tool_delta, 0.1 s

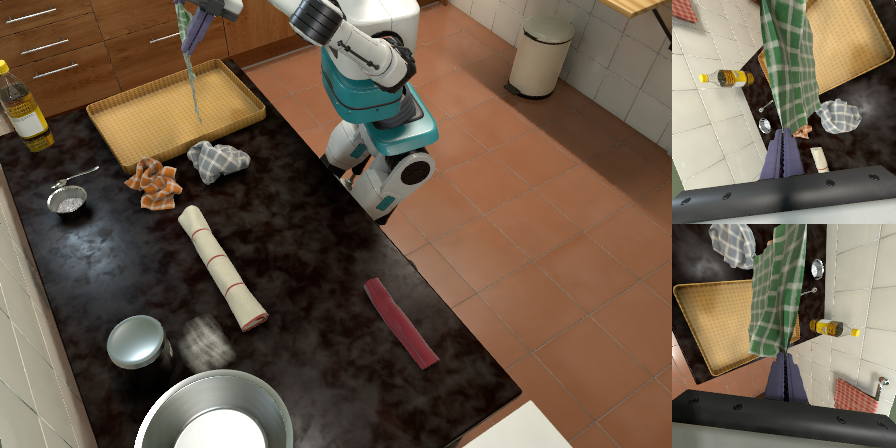R -423 777 1448, -56 82 -15, -79 -58 -21, 3. L -361 777 1217, -55 82 -15, 79 57 21, 2. Base. Camera 1897, 0 77 64, 100 0 0

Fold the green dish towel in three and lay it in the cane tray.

R501500500500500500498 L499500500500500500498 B500500477
